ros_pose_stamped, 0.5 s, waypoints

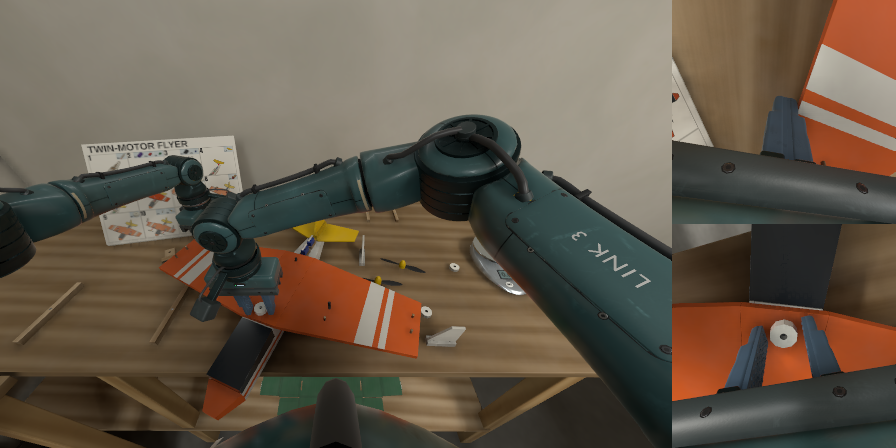R 371 149 88, 2 -3 -100, 1 100 -3, 34. L 591 338 65, 1 0 -100, -99 15 -1, 0. Base. Head 0 38. Camera 116 0 494, 79 0 -62, 0 -100 0
right_pose: {position: {x: 0.3708, y: 0.1493, z: 0.0879}, orientation: {x: 0.004, y: 1.000, z: -0.015, w: 0.012}}
right_gripper: {position: 0.0340}
left_pose: {position: {x: 0.5914, y: 0.3377, z: 0.0650}, orientation: {x: -0.651, y: 0.759, z: -0.003, w: 0.002}}
left_gripper: {position: 0.0000}
base: {forward: 0.0000, left: 0.0000, turn_left: 0.000}
head: {pan: 0.000, tilt: 0.663}

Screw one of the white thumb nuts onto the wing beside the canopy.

right_pose: {position: {x: 0.3700, y: 0.1502, z: 0.0887}, orientation: {x: -0.568, y: 0.823, z: -0.015, w: 0.007}}
left_pose: {position: {x: 0.5914, y: 0.3378, z: 0.0652}, orientation: {x: -0.652, y: 0.758, z: -0.003, w: 0.003}}
left_gripper: {position: 0.0005}
base: {forward: 0.0000, left: 0.0001, turn_left: 0.000}
head: {pan: -0.003, tilt: 0.661}
